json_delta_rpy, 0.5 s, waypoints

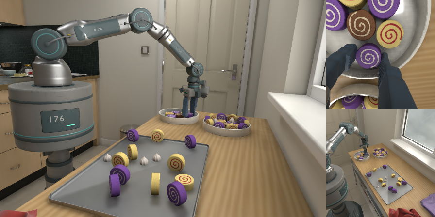R 230 667 34, 0 0 -100, -14 99 0, 50. Base. Camera 1081 -136 335, -79 56 -23, 57 82 3

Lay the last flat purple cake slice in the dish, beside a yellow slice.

{"arm": {"position": {"x": -4.3, "y": -0.1, "z": -10.4}, "rotation": {"roll": 0.1, "pitch": 0.0, "yaw": 0.3}, "grip": 0.63}, "base": {"forward": 0.2, "left": -0.5, "turn_left": 0.0}}
